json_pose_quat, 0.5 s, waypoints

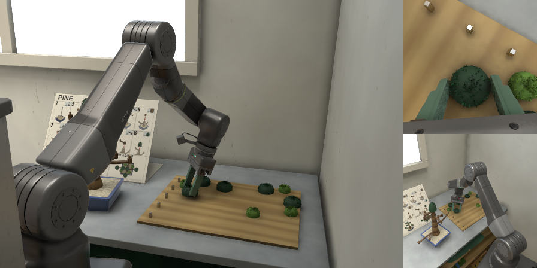R 584 -215 35, -13 32 -94, 92 38 0, 53. Base. Camera -518 -308 555, 95 5 -29, 6 -100 2
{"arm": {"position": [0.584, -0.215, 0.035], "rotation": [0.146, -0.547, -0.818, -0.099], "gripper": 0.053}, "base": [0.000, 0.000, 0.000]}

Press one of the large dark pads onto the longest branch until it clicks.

{"arm": {"position": [0.601, -0.183, 0.116], "rotation": [0.147, -0.536, -0.825, -0.097], "gripper": 0.043}}
